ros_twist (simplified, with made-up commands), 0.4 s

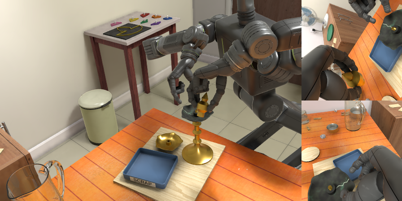R 377 210 233, -7 60 -80, 100 8 -2, 22, tips 15 21 124, 16 73 126, 6 43 74, -10 40 66, -22 39 60. L 382 378 310, 38 28 -88, -59 81 0, 26, tips 14 -27 124, 24 -68 125, 7 -68 125, -10 -43 56, -22 -42 51. Base. Camera 635 1002 758, -14 -83 -53, -97 23 -10

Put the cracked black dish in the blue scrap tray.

right_twist: {linear: {x: -0.047, y: 0.080, z: -0.005}, angular: {x: -0.26, y: -0.05, z: -0.23}}
right_gripper: {position: 0.022}
right_thumb: {thumb_x: 0.000, thumb_y: 0.000, thumb_z: 0.000}
right_index: {index_x: 0.000, index_y: 0.000, index_z: 0.000}
right_middle: {middle_x: 0.000, middle_y: 0.000, middle_z: 0.000}
right_ring: {ring_x: 0.000, ring_y: 0.000, ring_z: 0.000}
right_little: {little_x: 0.000, little_y: 0.000, little_z: 0.000}
left_twist: {linear: {x: -0.002, y: 0.002, z: 0.000}, angular: {x: 0.00, y: 0.00, z: 0.00}}
left_gripper: {position: 0.012}
left_thumb: {thumb_x: 0.000, thumb_y: 0.000, thumb_z: 0.000}
left_index: {index_x: 0.000, index_y: 0.000, index_z: 0.000}
left_middle: {middle_x: 0.000, middle_y: 0.000, middle_z: 0.000}
left_ring: {ring_x: 0.000, ring_y: 0.000, ring_z: 0.000}
left_little: {little_x: 0.000, little_y: 0.000, little_z: 0.000}
cmd_vel: {linear: {x: 0.000, y: 0.000}, angular: {z: 0.000}}
